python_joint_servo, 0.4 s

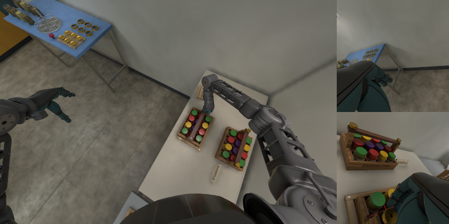R joints 48 37 -67 61 78 -104 -159, 463 -335 957, 0 2 -100, -100 0 0, 30, tips 16 24 124, 24 69 125, 7 69 125, -10 40 66. L joints 8 62 8 130 56 -89 31, 461 363 1290, 0 0 -100, -100 0 0, 96, tips 15 12 123, 21 -106 124, 4 -106 125, -13 -107 122. Torso joints 585. Base. Camera 213 -9 1722, 33 -6 -94, -18 -98 0
right.servo_j([0.838, 0.649, -1.177, 1.068, 1.353, -1.823, -2.778])
right.gripper.move(0.030)
right.move_thumb(0.016, 0.024, 0.124)
right.move_index(0.024, 0.069, 0.125)
right.move_middle(0.007, 0.069, 0.125)
right.move_ring(-0.010, 0.040, 0.066)
left.servo_j([0.140, 1.074, 0.145, 2.267, 0.981, -1.556, 0.536])
left.gripper.move(0.096)
left.move_thumb(0.015, 0.012, 0.123)
left.move_index(0.021, -0.106, 0.124)
left.move_middle(0.004, -0.106, 0.125)
left.move_ring(-0.013, -0.107, 0.122)
torso.move(0.585)
base.move(0.000, 0.000, 0.000)

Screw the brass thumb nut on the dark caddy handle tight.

right.servo_j([0.856, 0.642, -1.229, 1.101, 1.283, -1.844, -2.896])
right.gripper.move(0.029)
right.move_thumb(0.016, 0.025, 0.125)
right.move_index(0.024, 0.068, 0.125)
right.move_middle(0.006, 0.069, 0.125)
right.move_ring(-0.010, 0.040, 0.065)
left.servo_j([0.140, 1.073, 0.146, 2.266, 0.981, -1.556, 0.536])
